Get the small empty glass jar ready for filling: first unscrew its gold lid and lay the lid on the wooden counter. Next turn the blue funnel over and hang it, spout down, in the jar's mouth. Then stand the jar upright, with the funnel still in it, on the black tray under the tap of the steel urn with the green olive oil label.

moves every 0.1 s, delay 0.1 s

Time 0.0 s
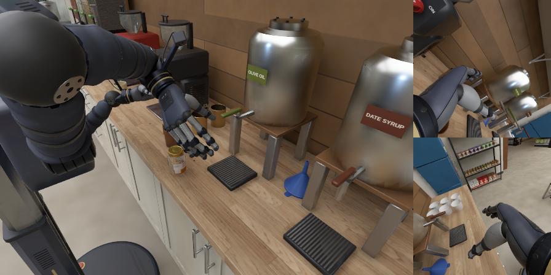C534 R501572364575567503497508400096t515488623i521606624m504606625r487607622l472604602e452518316 L453594485582484445445507417096t515512623i521394624m504394625r487393622l472396602e340656477

hold
R500498500 L500498500
R500493500e500494500 L500493500e500494500
R500487500e500486500 L500487500e499486500
R500482500e500481500 L500482500e499481500
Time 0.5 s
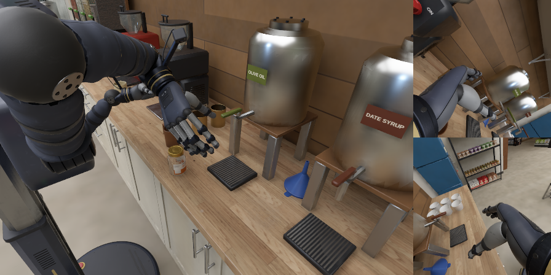C534 R501569365575567503497508400096t515488623i521606624m504606625r487607622l472604602e452517315 L453592485582484445445507417096t515512623i521394624m504394625r487393622l472396602e340656477

R499477500e499480499 L499477500e502480500
R499474500e498479499 L499473500e505480501
R500477500e498479499 L500476500e503480501
R500479500e499480500 L501480500e501480500
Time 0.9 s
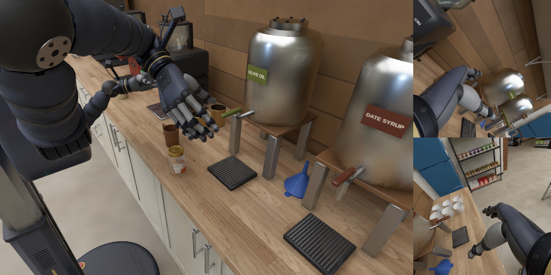C534 R501559365574567503497508400096t515488623i521606624m504606625r487607622l472604602e451509315 L452582485582484445445507417096t515512623i521394624m504394625r487393622l472396602e341647478

R500481500e501480500 L500482500e499480499
R500481500e501480500 L500481500e499480499
R500480500e500480500 L500480500e499479500
R500479500e500479500 L500479500e500479500
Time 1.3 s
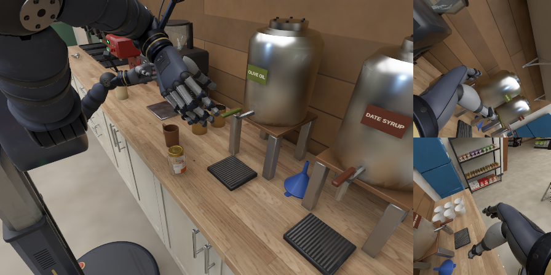C534 R501550365574567503497508400096t515488623i521606624m504606625r487607622l472604602e451500315 L453573485582484445445507417096t515512623i521394624m504394625r487393622l472396602e342638478

R500478500e500479500 L500478500e500479500
R500480500e500479500 L500479500e499479500
R500480500e500479500 L500480500e499479500
R500480500e500479500 L500480500e499479500
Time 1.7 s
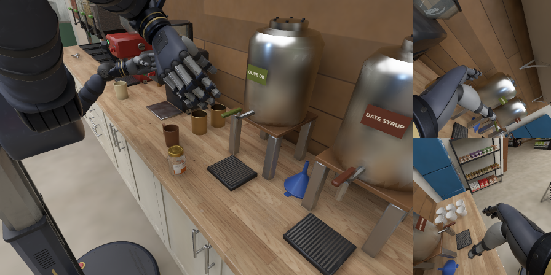C534 R501541365574567503497508400096t515488623i521606624m504606625r487607622l472604602e451491315 L453564485582484445445507417096t515512623i521394624m504394625r487393622l472396602e342629478

R500479500e500479500 L500479500e500479500
R500481500e501480500 L499481500e498479499
R500486500e503480501 L499486500e494479498
R500493500e502488501 L500493500e495487499
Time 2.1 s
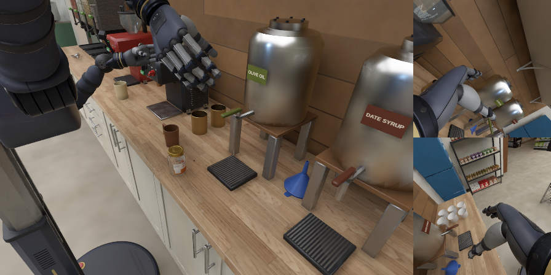C534 R501533365575567503497508400096t515488623i521606624m504606625r487607622l472604602e452481315 L453555485582484445445507417096t515512623i521394624m504394625r487393622l472396602e341620478

hold
hold
hold
hold
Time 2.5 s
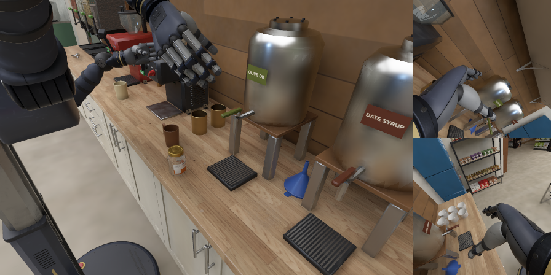C534 R501532365574567503497508400096t515488623i521606624m504606625r487607622l472604602e452478316 L453555485582484445445507417096t515512623i521394624m504394625r487393622l472396602e340616477

hold
R499499500
Li501500500r500508501l500501501
Li502500500m501500500r500538496l502520507
Lm502500500r502563471l505552498
Li502500500r502554450l507563471
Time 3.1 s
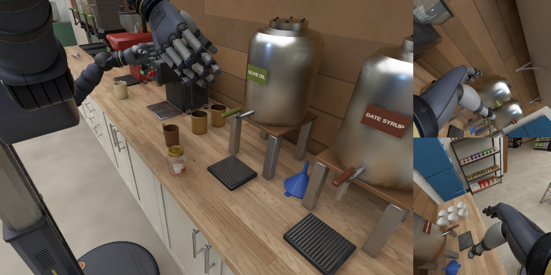C534 R501532365574567503497508400096t515488623i521606624m504606625r487607622l472604602e452478316 L453555485582484445445507417096t515512623i522395624m504394625r487406623l472400605e340617477

Lr502527451l505542452
Lr501505472
Ll500500482
hold
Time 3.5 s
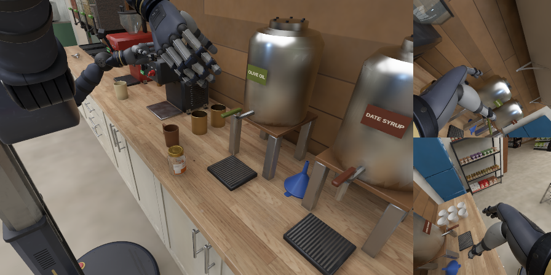C534 R501532365574567503497508400096t515488623i521606624m504606625r487607622l472604602e452478316 L453555485582484445445507417096t515512623i524395624m506394625r490460569l478462565e340617477

R501499499503501501500 Lr500500499l501500498
R504498496508503503500e497507488 Lr500500499
R507499493516506505500e491510482
R508500492525510507500e492518475
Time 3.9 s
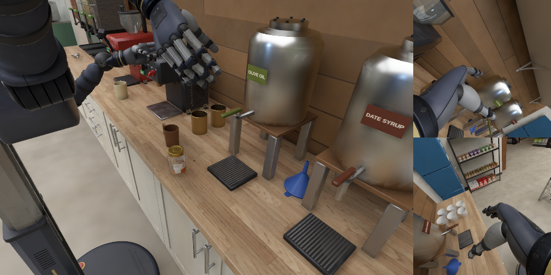C534 R502531364573568505495513401096t515488623i521606624m504606625r487607622l472604602e451480313 L453555485582484445445507417096t515512623i524395624m506394625r490460567l479461560e340616477

R508503493530514508500e491519475
R507507496532516509500e495522477
R504511500531518510500
R502514503530519511500
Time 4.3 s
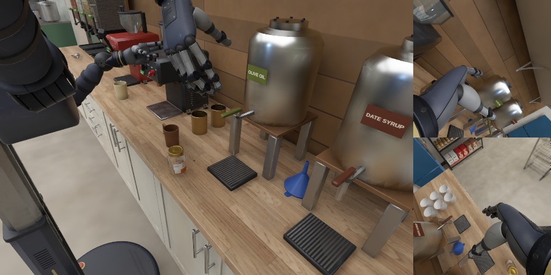C534 R505533362568570521473551418096t515488623i521606624m504606625r487607622l472604602e448488303 L453555485582484445445507417096t515512623i524395624m506394625r490460566l479461560e340616477

R501517505530521511500
R500519506528522512500
R498520507526523513500
R497521508525524514500
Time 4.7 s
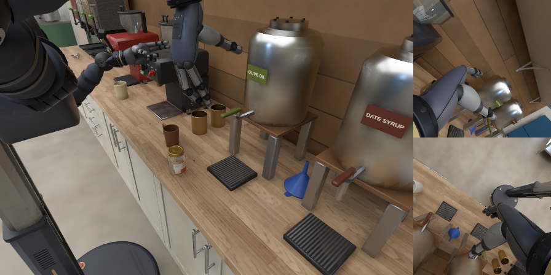C534 R505540364565569532443572461096t515488623i521606624m504606625r487607622l472604602e452503294 L453555485582484445445507417096t515512623i524395624m506394625r490460566l479461560e340616478

R496523510524524516500
R496525512522525517500
R495527514520526518500
R495528514518526520500
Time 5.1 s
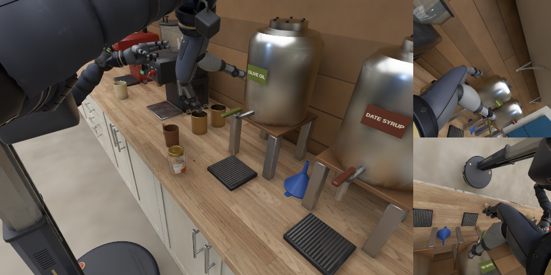C534 R504551369561571534422561513096t515488623i521606624m504606625r487607622l472604602e452514289 L453555485582484445445507417096t515512623i524395624m506394625r490460566l479461560e340616478

R494529515516526521500
R494531516514526522500
R494533517513526523500
R494535518512526524500
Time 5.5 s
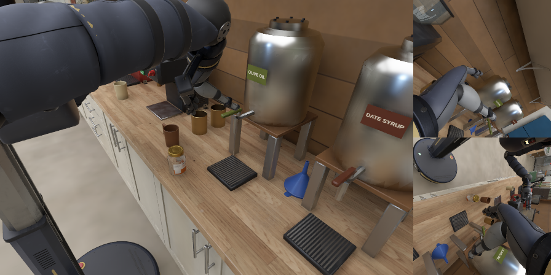C534 R501564375550581530422527557096t515488623i521606624m504606625r487607622l472604602e450515288 L453555485582484445445507417096t515512623i524395624m506394625r490460566l479461560e340616477

R493537519511526525500
R492538520509526527500
R492539520508525528500
R493540521508524528500
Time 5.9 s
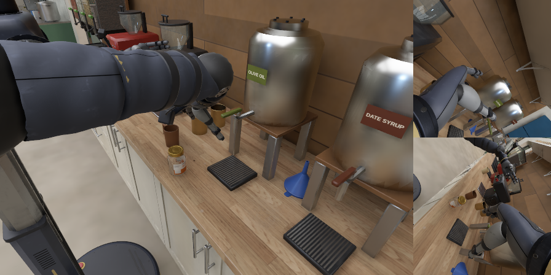C534 R497580384528592528449489585096t515488623i521606624m504606625r487607622l472604602e454518290 L453555485582484445445507417096t515512623i524395624m506394625r490460566l479461560e340616477

R492541521507524529500
R491543521507523530500
R491544521506522530500
R491544522506522531500
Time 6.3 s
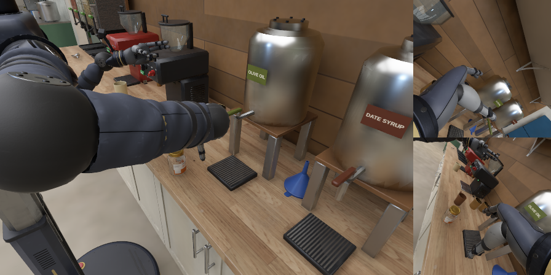C534 R493598393497594535493465593096t515488623i521606624m504606625r487607622l472604602e463528293 L453555485582484445445507417096t515512623i524395624m506394625r490460566l479461560e340616477

R491544522506521531500
R491544521505520531500
R490545521505519532500
R489546522506518533500
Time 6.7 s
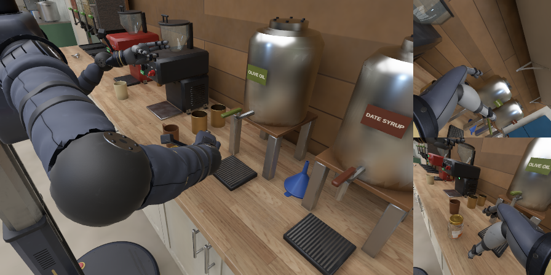C534 R488617403467581549540465585096t515488623i521606624m504606625r487607622l472604602e471545298 L453555485582484445445507417096t515512623i524395624m506394625r490460566l479461560e340616477

R489546522506518532500
R489546522506517532500
R490539518505514527500
R492527513503510519500
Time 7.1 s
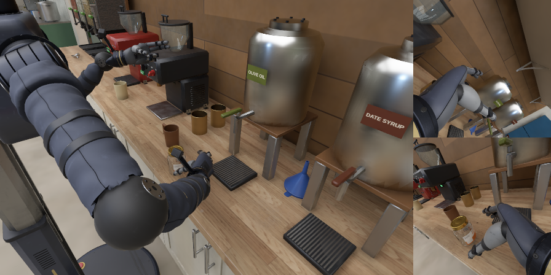C534 R483637414448553567573487567096t515488623i521606624m504606625r487607622l472604602e472568305 L453555485582484445445507417096t515512623i524395624m506394625r490460566l479461560e340616477

R496515507501506511500
R498506503500503504500
R499501501500501501500
hold
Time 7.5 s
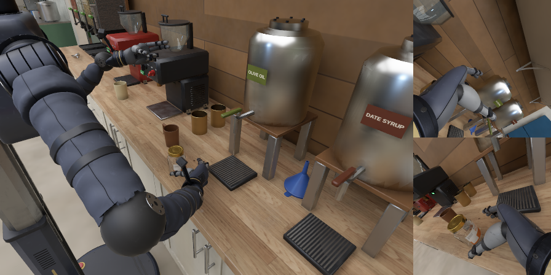C534 R480644418446540574581500558096t515488623i521606624m504606625r487607622l472604602e469577309 L453555485582484445445507417096t515512623i524395624m506394625r490460566l479461560e340616477

hold
R498501503t500505501i500495501m500495500r500495500l500497502
R494503507
R489506514i500494501m500495500r500495500l500497502
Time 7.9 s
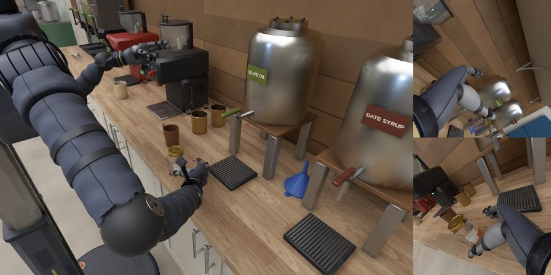C534 R480645419446540574581500558096t515491624i521603625m504604625r488604622l472603603e469578309 L453555485582484445445507417096t515512623i524395624m506394625r490460566l479461560e340616477

R485508519t500503501i500499500m500499500r500496500l500497502
R484509522t500509502i500496501m500498500
R484508522t500502500i500499500m500497500
R486505519t500506501i500497501m500498500
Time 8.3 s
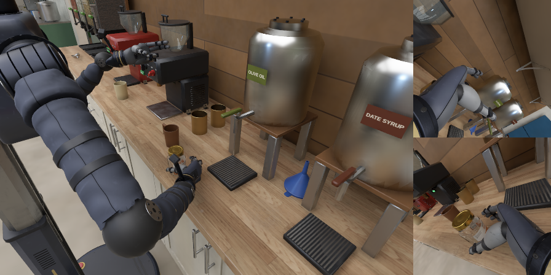C534 R474648427446540574581500559087t515497625i521598626m504601625r488599622l472599605e467585313 L453555485582484445445507417096t515512623i524395624m506394625r490460566l479461560e340616477

R488503515t500511501i500494501m500497500
R491502511t500498499i500501499m500499500
R494501507
R498500503m500501500
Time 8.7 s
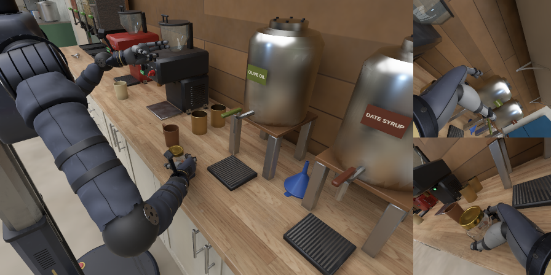C534 R469650434446540574581500559080t515502625i521595626m504598625r488599622l472599605e464591316 L453555485582484445445507417096t515512623i524395624m506394625r490460566l479461560e340616477

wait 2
Rt500499500
Rt500505500i500494500m500496500r500496500l500499501 L501500499501500500500t500496501i500507501m500504500
Rt500506500i500493500m500495500r500495500l500498501 L505502497505501499500t500495501i500508501m500505500
Ri500493500m500495500r500495500l500497501 L510505495511503498500t500496501m500505500
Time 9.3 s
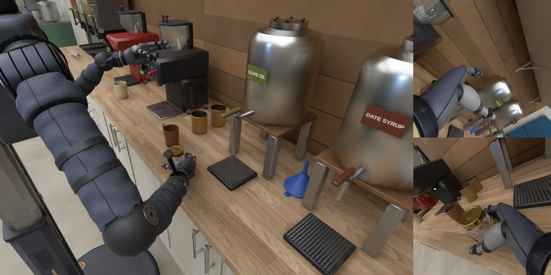C534 R469649434446540574581500558086t515496624i521597625m504598625r488598622l472599605e464592317 L453555485582484445445507417096t515511623i524396625m506395625r490460566l479461560e340616478

Rt500506500i500493500m500495500r500495500l500495502 L518510491521505497500t500495501m500505500
Rt500506500i500493500m500495500r500495500l500495502 L525513487528507495500t500495501i500501500m500501500
Rt500506500i500498500m500495500r500495500l500494502 L527515486532509493500t500487502i500505501m500505500r500500498l500499498
Rt500505500m500495500r500495500l500495501 L526516487533510492500t500498500i500501500m500502500r500500499l500500499
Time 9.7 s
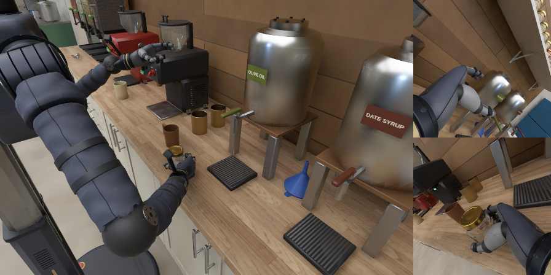C534 R469649434447540574581500558070t515505624i521588625m504591625r488591622l473591609e464592317 L460559480577497436440533427088t515505625i524403625m506401625r490460566l479461560e340610493

Rt499500500m500495500r500495500l500497500 L523516490530510491500t500492501i500504501m500506500r500500498l500500498
Rt500501500i500498500m499500500r499500500l499499499 L520516493528511491500t500505499i500497500m501500500r500500501l500500501e524442553
Rt501519499i500489500m500496499r500498500l499500498 L519516493527513490500e531449539
Rt502537494i500480499m500492499r500496500 L518516491528516488500i500497499m500498500e537454528
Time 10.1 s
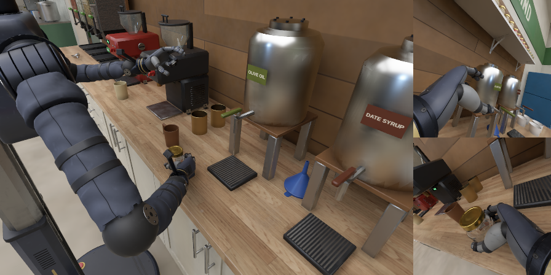C534 R469649434447541574581500558067t515505624i521588625m504587625r487588622l473583611e464592317 L470566475568518429439569460078t515498626i524406626m506405625r490460565l479461558e348586520

Rt503547488i499476497m501488498r501494500 L517517493529517486500e541460519
Rt503544489i499475497m500487498r501493500 L517518493528519485500e544469510
R500498500t503544488i499473496m500485498l500498500 L516519494527521484500e547478502
R500496500 L514519495526522484500
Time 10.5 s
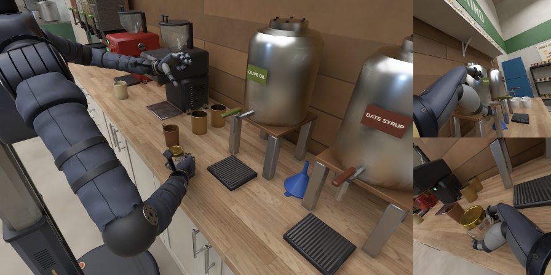C534 R469649434446540574581500558061t516511624i521586625m504588625r487588622l472583609e464592317 L477575471555536425453588507085t515503625i524403625m506403625r490460566l478461560e366570529

R501489500499500499500i500472496 L512520496525523484500
R504481499t502544488m501484498l500498501 L511521498524523483500
R510477501495501497500 L508523500522523482500
R517476506490503494500i499475496m501487498r500493500l501496501 L505526501521524481500
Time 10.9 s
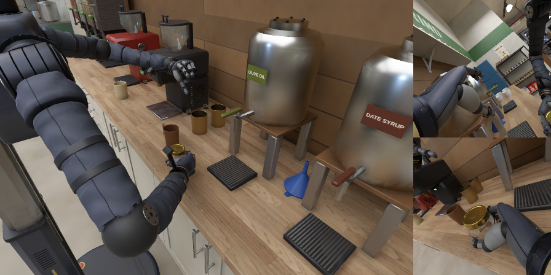C534 R469645434447542574581500558058t516512624i521584625m504586625r488587622l472583609e465589315 L482585470541552425486585552085t515503625i524403625m506403625r490460566l478461560e387564525

R522476513484503491500l501498500 L503529504521523481500
R525476521478502489500 L499532508519522482500
R526475527475500489500 L497528509516518485500
R524475531473498490500 L496521508511513489500
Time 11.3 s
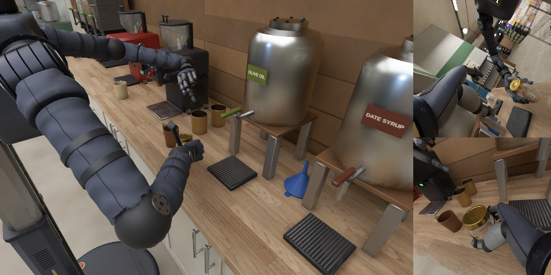C534 R479636439456564563584504555058t517512624i521584625m504586625r487587622l472582609e472584318 L483598472532564430530563572085t515503625i524403625m506403625r490460566l478461560e404562514

R519476532473495491500 L497512505506507494500
R514477533474493493500t500543487l501497500 L498505502502503498500
R509479528479493496500
R506485520485494497500
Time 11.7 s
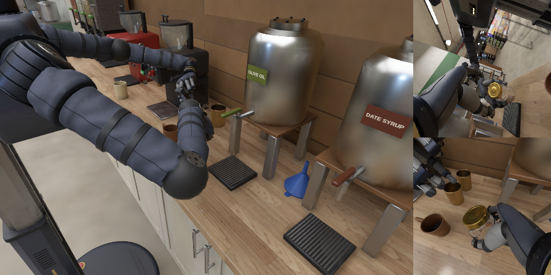C534 R488627451462588530581516556058t516512624i521584625m504586625r487587622l472582609e488579341 L482604474531568433546551573085t515503625i524403625m506403625r490460566l478461560e409562510

R503491511492496498500
hold
hold
R500500499500500500500
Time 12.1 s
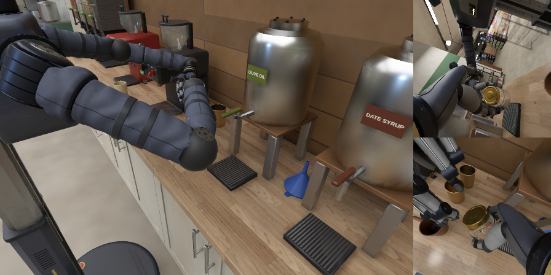C534 R490623456463592514578522559058t516512624i521584625m504586625r487587622l472582609e492576353 L482604474531568433546551573085t515503625i524403625m506403625r490460566l478461560e409562510

hold
hold
hold
Rt499543487r501493499l502497500 L501502497501500500500t500497500i500505500m500504500
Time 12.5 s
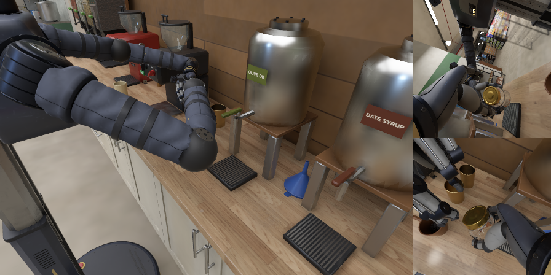C534 R490623456463592514578523559058t516512624i521584625m504586625r487587622l472582609e492576353 L482604474531568433546551573085t515503625i524403625m506403625r490460566l478461560e409562510

L504504492502501501500m500505500
L508507486502502502500t500497500i500505500m500505500
L511510483502502503500t500497500i500506500m500505500
L510512483502501503500t500497500i500506500m500505500
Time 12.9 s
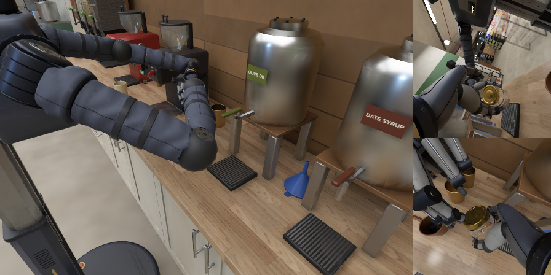C534 R490623456463592514578522559058t515511624i521583625m504586625r487587621l472582609e492576353 L484606471529569434546550573078t515500625i524408625m506408625r490460566l478461560e412562507

L507511486502501502500t500497500i500506500m500505500
L504508491t500497499i500505500m500505500
L502506494i500505500m500505500
Lt500497500i500505500m500505500
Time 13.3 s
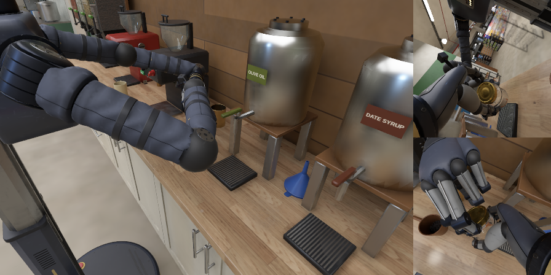C534 R490623456463592514578522559058t515511624i521583625m504586625r487587621l472583609e492576353 L487611465525572435546550573067t515497625i524415625m506414625r490460566l478461560e418564499

R500499500 Lt500494500i500505500m500505500
Lt500494500i500505500m500505500
Lt500495500i499500500m500505500
Lt500493500i499504500m500503499
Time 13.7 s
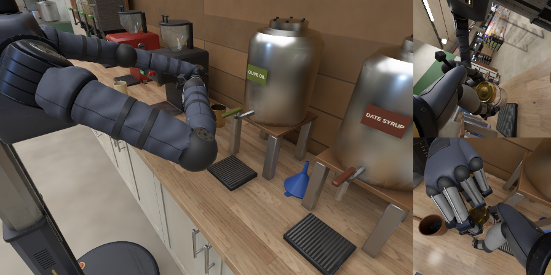C534 R490623456463592514578523559058t515511624i521583625m504586625r487587621l472583609e492576353 L488611464525572435546550573057t515492624i524420625m506419625r490460566l478461560e418564498

Lt501476497i499512498m500511497r500499498l500500498
Lt503460491i499521496m500519494r500500497l501500497
Lt503456488i498523495m500521493
Lt503455487i498524495m500523493r500500497l501499497
Li497525495r500500497
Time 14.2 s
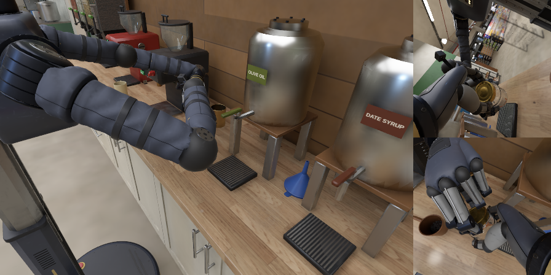C534 R490623456463592514578522559058t515511624i521583625m504586625r487587621l472583609e492576353 L488611465525572435546550573053t516488624i524421625m506420625r490460563l479461557e418564498

Ll500500498
Li497524495r500500497l500500498
L500500500500499500500
R500499500500501499500 L500500500499497502500r500499497l500499498
R500499500501502498500 L499499500498495504500
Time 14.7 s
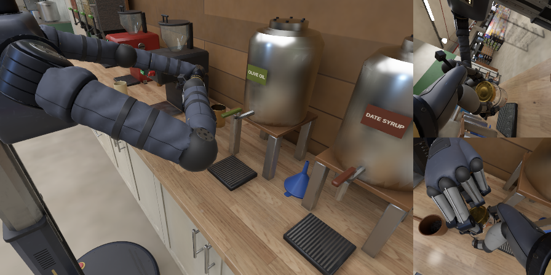C534 R490623456463592515578522559058t515511624i521583625m504586625r487587621l472583609e492576353 L488612464526572435545551574053t516489625i525421625m506421625r490460559l479460554e418564498

R499499500502504496500 L499499500497491508500
R499499500502506494500 L499499501495487512500r500499498l500499498
R498500500502507494500 L500499501493482516500t510456487m499524493
R498500499503508493500 L501499501492478519500t515456487m498525492
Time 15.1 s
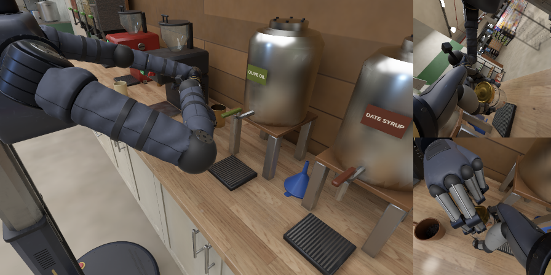C534 R490623456470593519583516554058t513511624i521583625m504586625r488588621l472583609e491577353 L487612464525572435526560576051t504487623i526423625m508419625r490459557l478459552e413566503

R497500499503508492500t504543488i499476496l501495501 L501498502491474522500t522457488m497526492r499498499e468503528
R498500499503508492500 L500498503490472524500t526457487
R498500499504509492500 L500499503490471525500
R499499499504509491500 L499500502490471525500i495524494m499524492
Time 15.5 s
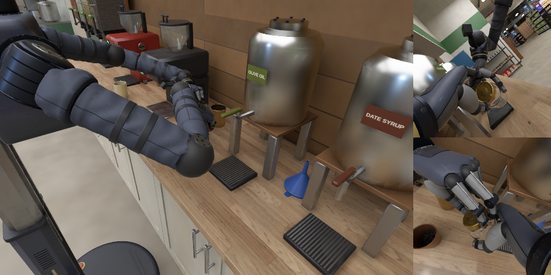C534 R490623457480595525589507546058t514511624i521583625m505586626r488588621l472583609e490580353 L488611464525572435478569568052t515489625i525421626m506422626r490457556l478458551e402568514

R501498499503509492500 L498500501490472524500t506455486m500521493
R502499499503508493500 L498500501490473523500
R502500499503508493500t504544488i499477497r501492500l500496500 L498500500490473524500t500456487i498527494
R502499499502508493500 L498500500490473524500
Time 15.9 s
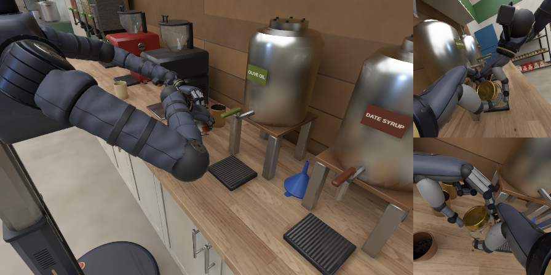C534 R490623457494595531593494535058t514511624i521582625m505585626r488587621l472583609e488584353 L488611465526572435431560539052t523488624i523420625m505423625r490457556l478458551e389566522

R501499498502508493500 L498500500490473524500t499456487
R501499499503508494500m499488497l501498500 L499499500490474524500
R501500499503508494500e496506507 L499499499491474524500t499456487
R501500499502508493500 L499500499491474524500
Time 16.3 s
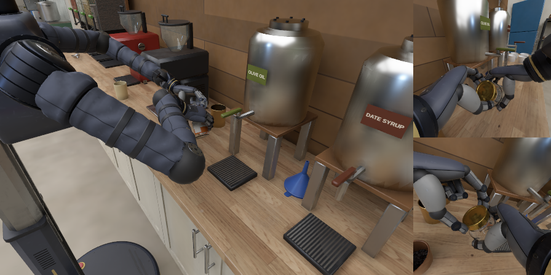C534 R491623457507593535596484524058t515511624i521582625m504585625r488587621l472582609e485587355 L488611465526571435406533499052t520488625i524420625m505422625r490457556l478458551e386557527

R501500499502508493500 L499500500491474524500
R500500500502508494500 L499500500491474524500
R500500500502508494500 L499500501491474524500
R499500500503507494500 L499499501491474524500
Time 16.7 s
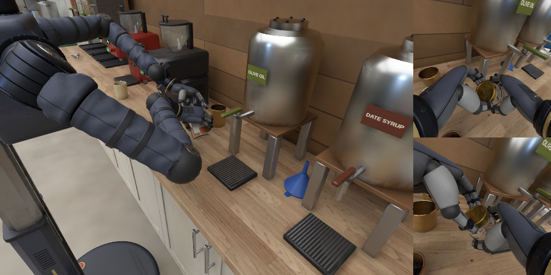C534 R491623457520591536596474512058t515511624i521582625m504585625r488587621l472582609e483590359 L488611465526571435409496459052t518488625i524420625m505422626r490457556l478458551e393541526

R499500499503507493500 L499499501492474524500t501456487i497526494e520469485
R499500499503508494500 L499499500492474524500e516483487
R499500500502508494500 L499500501491474524500
R499500500502507493500 L500500502490474524500
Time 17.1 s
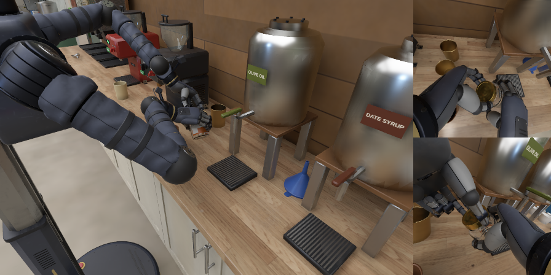C534 R491623457533587537593464500058t515511624i521583625m504585625r488587621l472582609e480594362 L487611465526572435440460431052t517488625i524421625m505422626r490457556l478458551e401528520

R499500499503507493500 L500500501490474524500
R499500499503507494500e495504510 L500499500491474524500
R500499499503508494500 L500499501491474524500
R500499499503508494500 L500499501490474524500
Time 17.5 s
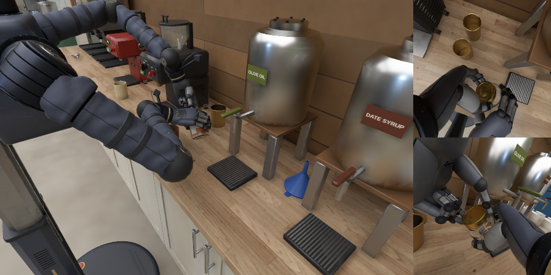C534 R492623457545581536589455489058t516511624i521583625m504585625r488587622l472582609e478597367 L487611465526572435488436424052t516489625i524421625m505422626r490457556l478458551e408525514

R499500500502507493500 L499499501490474524500
R499500500502507493500e488509507 L499498502491474523500t502455486i497525494
R499499500503507494500e484513505 L500499501491475523500
R499500500503506495500e483514504 L500499500491476521500
